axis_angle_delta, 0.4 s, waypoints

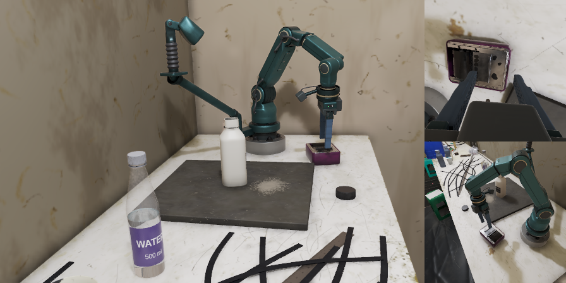R 261 -30 81, -13 14 -98, 67 -71 -19, 58. Camera 896 -1140 427, -69 67 -26, 71 70 -6

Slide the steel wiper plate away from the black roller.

position: 0.0 0.0 5.8; rotation: -0.88 -0.02 0.48 0.1
